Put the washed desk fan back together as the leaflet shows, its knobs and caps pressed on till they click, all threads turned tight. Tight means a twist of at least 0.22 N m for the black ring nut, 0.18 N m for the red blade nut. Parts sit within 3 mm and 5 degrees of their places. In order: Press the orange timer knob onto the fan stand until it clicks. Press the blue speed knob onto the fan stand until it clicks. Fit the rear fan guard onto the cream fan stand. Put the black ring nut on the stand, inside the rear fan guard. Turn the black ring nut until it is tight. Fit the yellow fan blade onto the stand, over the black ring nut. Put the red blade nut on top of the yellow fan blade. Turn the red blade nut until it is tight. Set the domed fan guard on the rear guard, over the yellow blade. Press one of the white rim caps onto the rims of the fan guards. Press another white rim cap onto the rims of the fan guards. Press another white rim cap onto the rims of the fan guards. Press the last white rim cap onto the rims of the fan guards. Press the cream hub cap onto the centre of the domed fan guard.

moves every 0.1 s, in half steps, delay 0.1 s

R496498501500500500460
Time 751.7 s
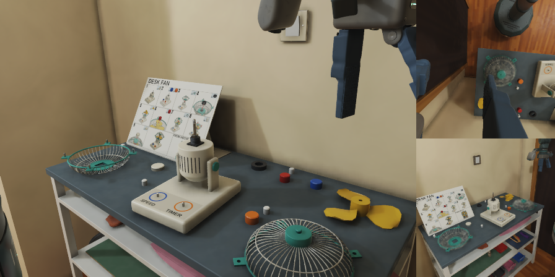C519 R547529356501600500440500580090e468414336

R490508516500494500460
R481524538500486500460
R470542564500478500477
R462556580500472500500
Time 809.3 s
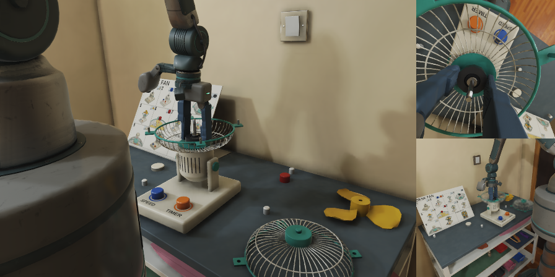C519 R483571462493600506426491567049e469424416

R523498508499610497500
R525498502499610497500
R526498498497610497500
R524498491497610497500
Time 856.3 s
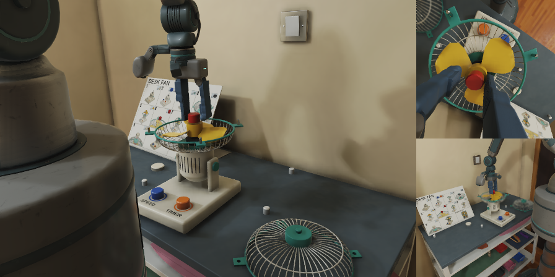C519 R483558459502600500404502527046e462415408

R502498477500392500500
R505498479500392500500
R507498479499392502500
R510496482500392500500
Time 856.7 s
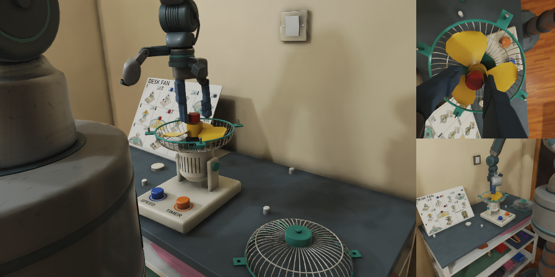C519 R484558455501600501415501448046e463413406

R513496486500394500500
R515498488500394500500
R518498491500392500500
R518498496500392500500
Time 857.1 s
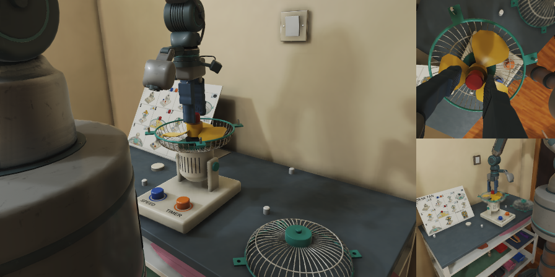C519 R487558452500600501480501402046e466413405

R517498500500394500500
R514498503500404500500
R511498504501420498500
R505496504503442499500
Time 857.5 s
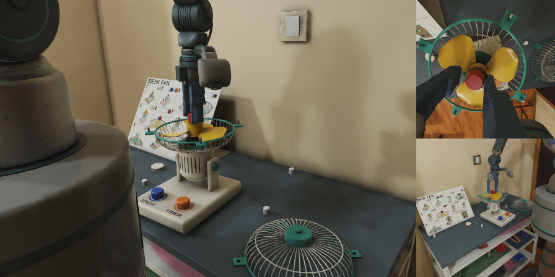C519 R491558453499600500553501415046e468415406

R501496504502464501500
R499496502500482500500
hold
hold
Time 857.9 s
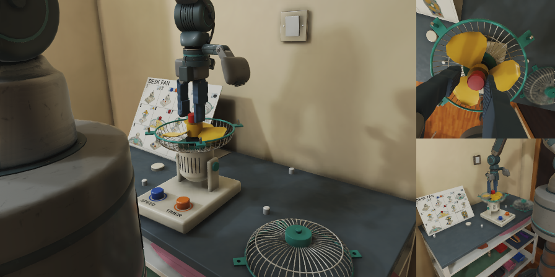C519 R491557454499600500572501430046e468415406

hold
R499498497500500500460
R499498497500500500460
R499498497500500500460
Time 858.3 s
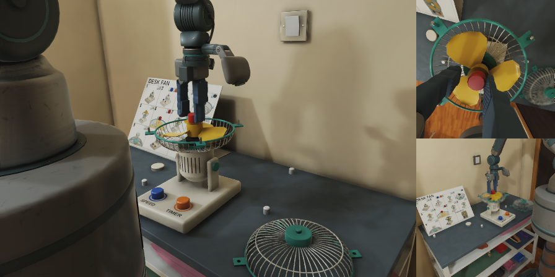C519 R491558454499600500572501430036e468415406

R501498496500500500469
hold
hold
R498498495502526501500
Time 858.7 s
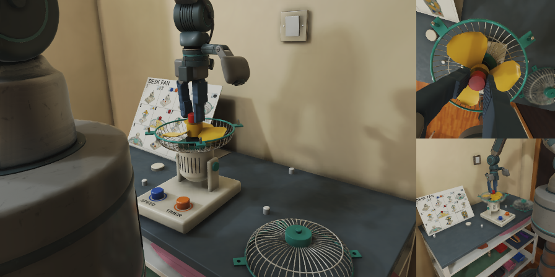C519 R491558455499600500572501430030e468415406

R492498493502570501500
R488498492500598500500
R486498493500606500500
R484498497500608500500
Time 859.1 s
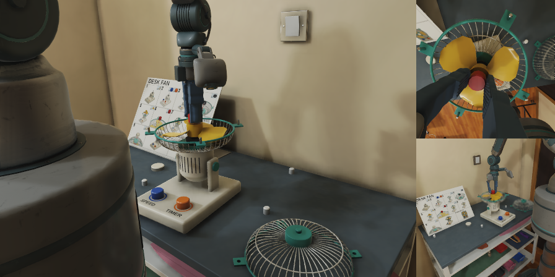C519 R489558454500600501515501401030e466414406

R485498499500608500500
R487498502500608500500
R488498504500608500500
R489498507502608501500
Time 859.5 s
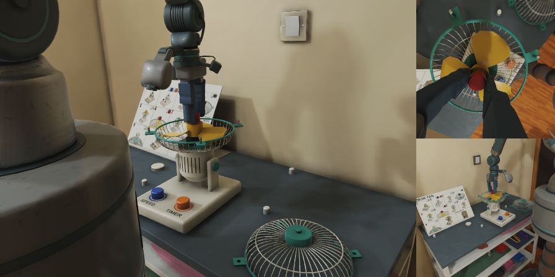C519 R486558454501600500437501422030e464414407

R491498507502606501500
R495498509500606500500
R497498509501608498500
R499498510501608498500
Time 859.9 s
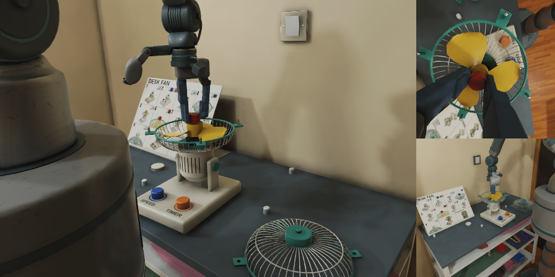C519 R484558457501600499400501493030e463415408

R501498509503608499500
R506498508501608498500
R506498506501608498500
R509498505501608496500
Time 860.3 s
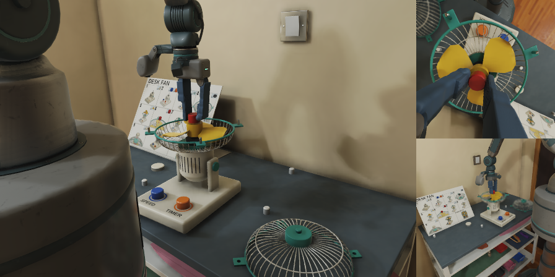C519 R485558460500600499427500568030e464416409

R511498504499608497500
R512498502499608497500
R513498498497606497500
R512498496497606497500
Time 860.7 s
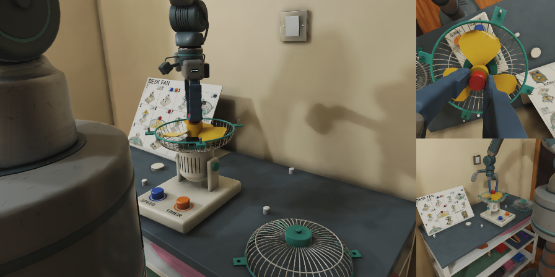C519 R488558461499600500500500600030e466417410

R511498493497608497500
R510498491496608499500
R508498488496608499500
R507498486496608501500
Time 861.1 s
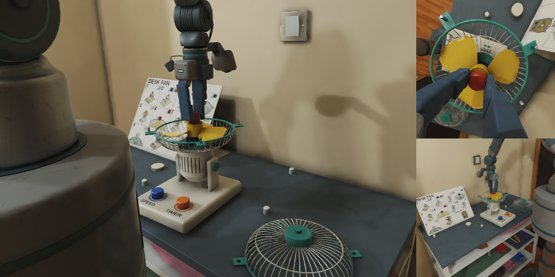C519 R491558460499600500573500568030e467417409

R505498485497608501500
R501498484497608501500
R500498483497608501500
R498498487497582501500
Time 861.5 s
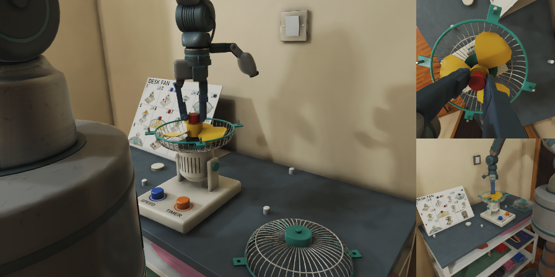C519 R492558457500600501600500492030e468416407

R498498493497538501500
hold
R499498497499502502500
hold
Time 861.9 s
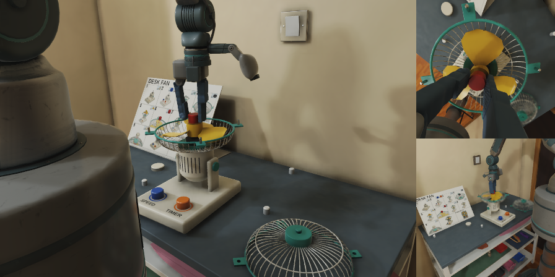C519 R492558456500600500597500475030e468416407

hold
R499498497499500502516
hold
hold
hold
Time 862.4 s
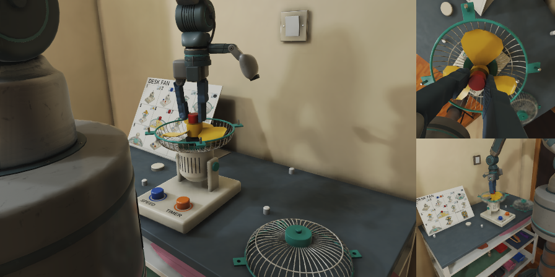C519 R492558456499600500597501475046e468416407

hold
hold
R501498498502492501500
R505498498502480501500
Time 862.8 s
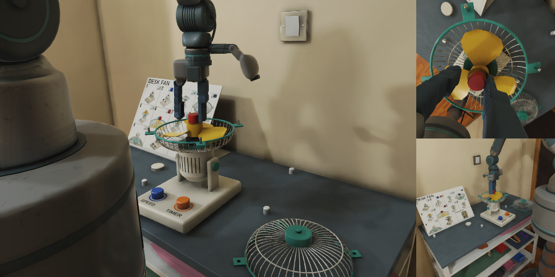C519 R492558456499600500597501477046e468416407

R506498500500462500500
R504498506500440500500
R501496511500420500500
R495496513502404501500
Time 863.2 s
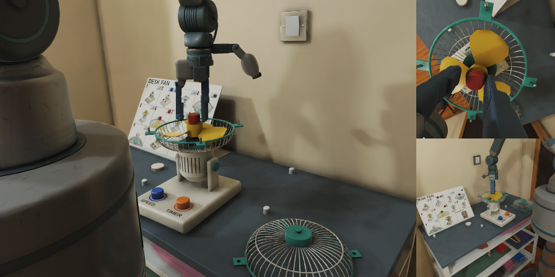C519 R493558458499600499598501520046e468417408

R491496514502394501500
R489498513502392501500
R488498511502392501500
R485498506500392500500
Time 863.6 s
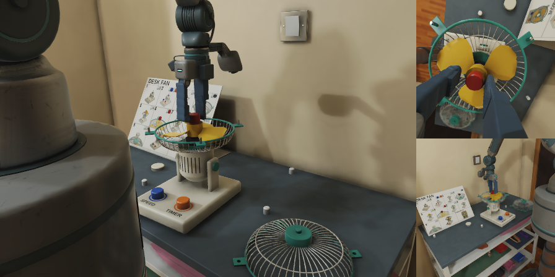C519 R491558462500600499553501585046e467418410

R482496502500394500500
R481498500501394503500
R480498495501392503500
R482496492502392501500
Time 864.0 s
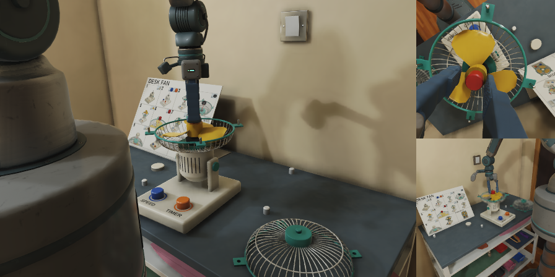C519 R487558462501600499474501596046e464417411

R482496490500392500500
R484498486499394502500
R489498483499394502500
R492496480499392502500
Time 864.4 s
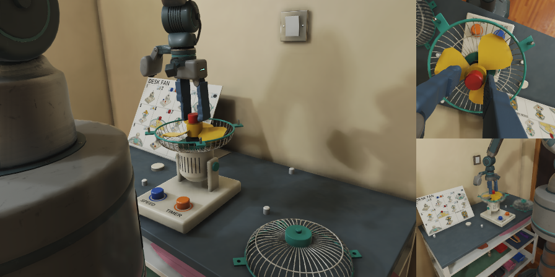C519 R484558460502600500411502547046e463416409

R495496477499392502500
R499498478501392503500
R503498480502392501500
R505496479500392500500
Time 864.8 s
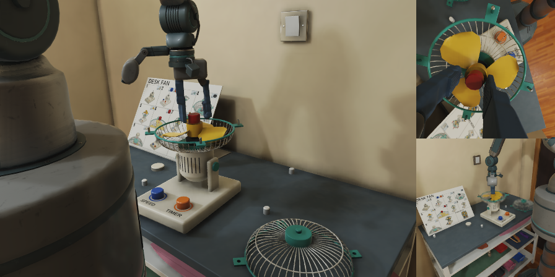C519 R483558456501600501406501466046e463414407

R509496480500394500500
R512498483500394500500
R515498486500392500500
R516498491500392500500
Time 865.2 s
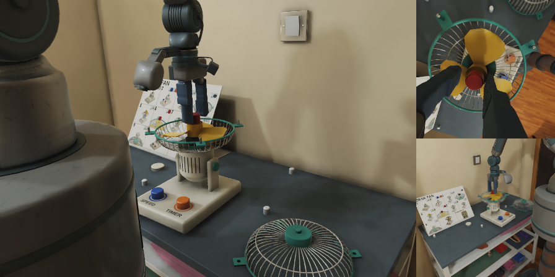C519 R486558453500600502460501408046e465413405

R517498493500392500500
R518498498500392500500
R516498501501400498500
R513498505501412498500
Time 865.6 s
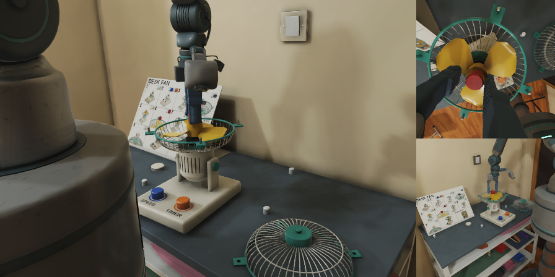C519 R490558453499600501538501408046e467414406

R507496505500430500500
R502496505500452500500
R501498503501474498500
R500498500500490500500
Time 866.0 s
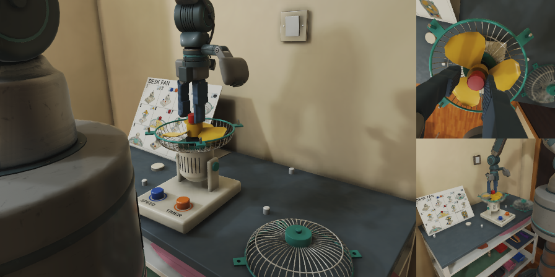C519 R491558454499600500571501429046e468415406

hold
hold
hold
R499498496503500499460
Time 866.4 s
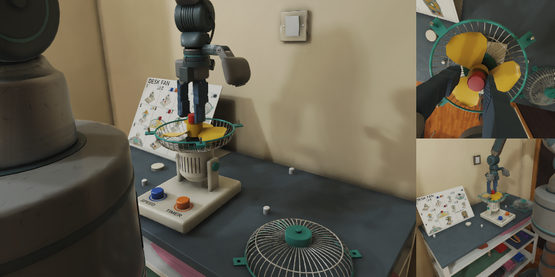C519 R491558455499600500571501430046e468415406

R499498496503500499460
R499496497500500500460
hold
R499498497500500500468
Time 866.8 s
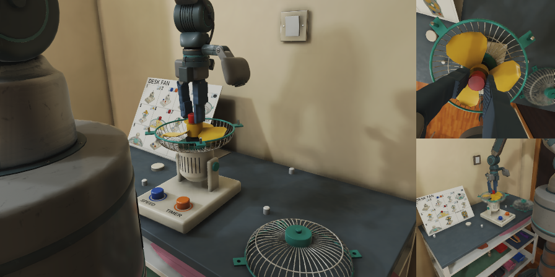C519 R491558455499600500572501430030e468415406

hold
R498498495500524500500
R492498493500568500500
R488498492500600500500
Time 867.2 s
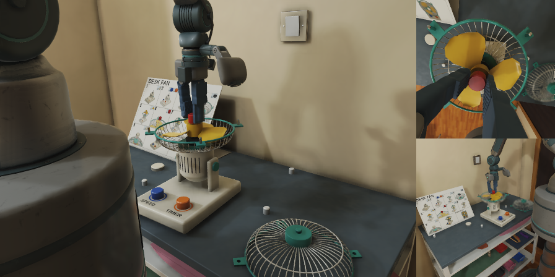C519 R490558454499600500553501415030e467415406

R486498493500608500500
R484498497500606500500
R485498499500606500500
R487498502500608500500
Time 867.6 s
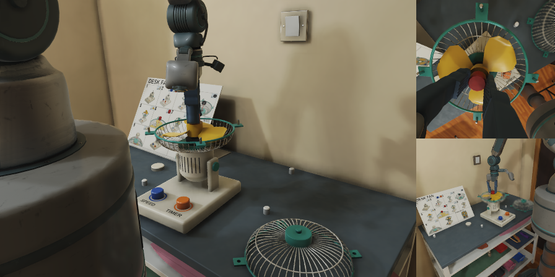C519 R487558454501600501474501403030e465414406

R486498504500608500500
R489498507502608501500
R491498507502608501500
R492498510502608501500
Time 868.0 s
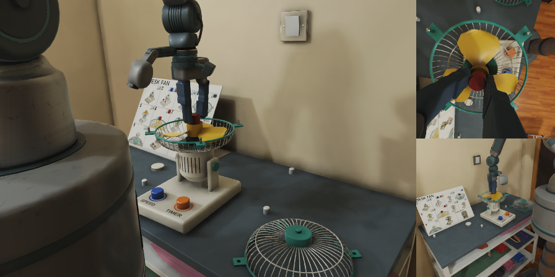C519 R485558456501600500411501454030e464414407

R496498511502608501500
R499498510503608499500
R501498511501606498500
R503498510501606498500
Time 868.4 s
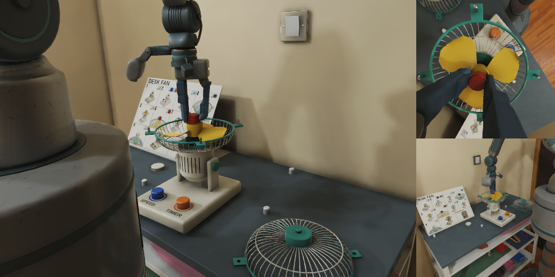C519 R485558459501600499406501533030e463416409

R506498508501608498500
R508498507501608498500
R511498506499608497500
R512498502499608497500
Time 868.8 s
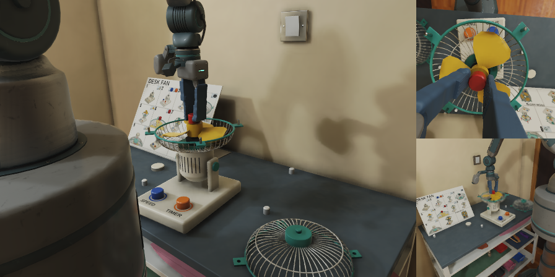C519 R487558461499600499460501592030e465417410

R513498500499608497500
R512498496499608497500
R513498494497608497500
R511498491497606497500
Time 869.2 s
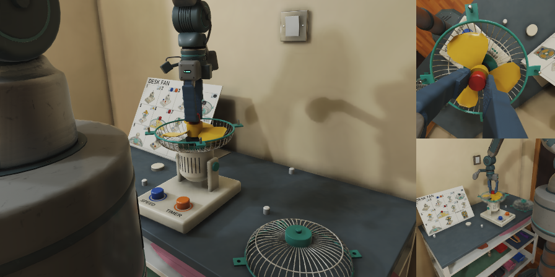C519 R490558461499600500541501591030e467417410

R510498489496606499500
R506498487498608499500
R505498485498608499500
R503498484498608499500
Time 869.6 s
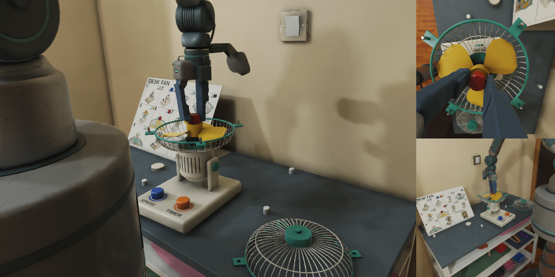C519 R492558459499600500594501533030e468417408

R500498483498608499500
R498498487497584501500
R498498493497540501500
hold
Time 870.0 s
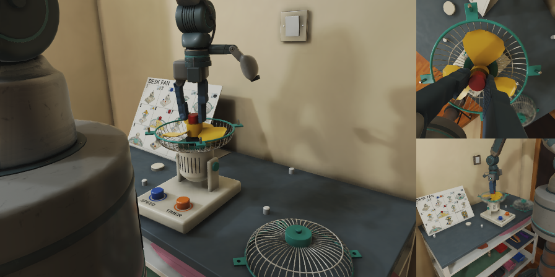C519 R492558456499600500597501475030e468416407

hold
R499498497500500500516
hold
hold
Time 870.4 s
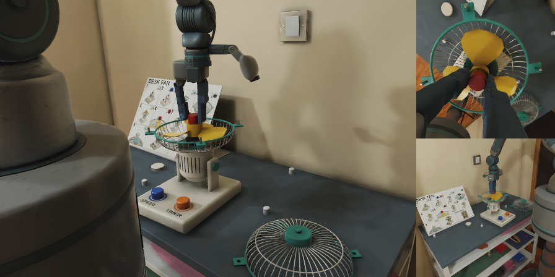C519 R492558456499600500597501475041e468416407

hold
R499498497500498500500
R503498499500490500500
R505498498500478500500
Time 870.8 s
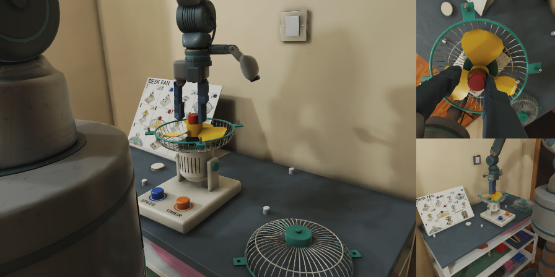C519 R492558456499600500597501478046e468416408

R506498502500452500500
R504496508502426501500
R500496513502406501500
R495496515500396500500
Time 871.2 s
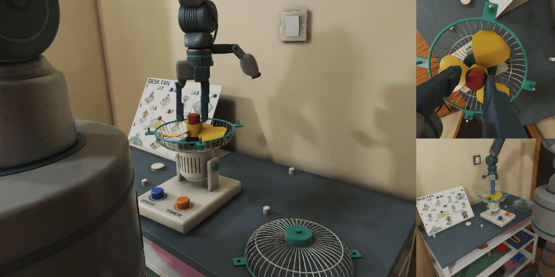C519 R493558459499600499596501529046e469417409

R489498513500394500500
R487498512502394501500
R487498508502394501500
R483498505501394503500
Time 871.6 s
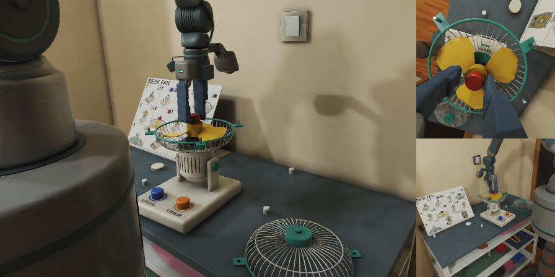C519 R490558462500600499545501589046e467418410

R481498500501394503500
R482496498502394501500
R481496493502394501500
R482498492500394500500
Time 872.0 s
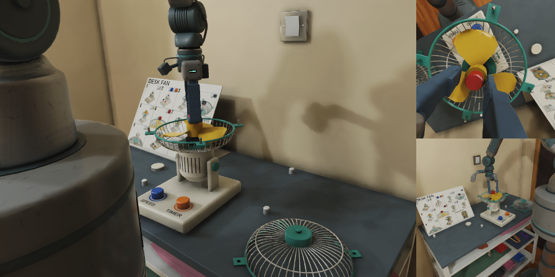C519 R486558462501600499466501594046e464417411

R484498486499394502500
R486496485499394502500
R491496482501394503500
R493498478499394502500
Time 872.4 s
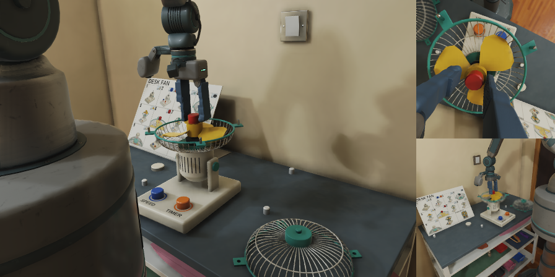C519 R483558460501600500408501540046e463416409

R496498480500402500500
R500498483500414500500
R504496489500442500500
R507496492500468500500
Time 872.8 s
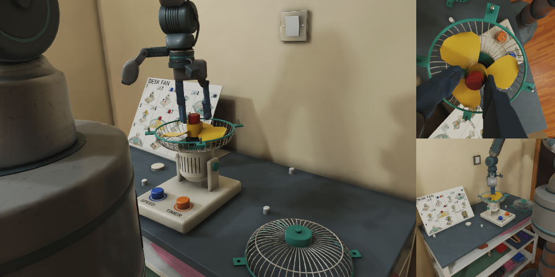C519 R483558457501600501402501479046e463414408

hold
hold
R499498497500500500500
hold
hold
